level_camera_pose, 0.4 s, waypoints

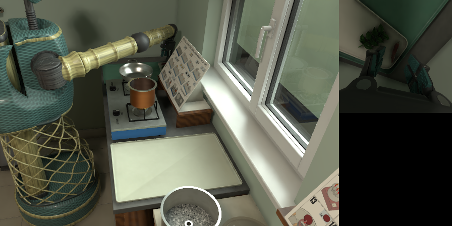R 26 934 2089, -11 98 19, -51 -22 83, 60. Base. Camera 1006, 3 57 82, 100 -5 0
R507733772489598519449478583060 B500500500

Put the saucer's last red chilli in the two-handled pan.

R506736772489598519449478583027
